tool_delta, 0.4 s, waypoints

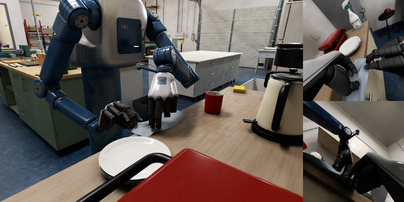R -64 327 686, 74 8 -67, 6 -100 -5, 0, tips 18 50 177, 36 74 179, 8 71 177, -14 60 80, -31 60 72. L 21 323 686, 0 100 -2, 11 2 99, 26, tips 21 -44 176, 33 -92 178, 9 -91 178, -14 -58 92, -30 -56 83. Camera 344, 0 32 95, 100 0 0

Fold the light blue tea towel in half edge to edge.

R500500498500500500499t507535487i494482493m499485492r500501499l501499500 L500502505499500500503t500503500i500499500m500500500r500500501l500500499
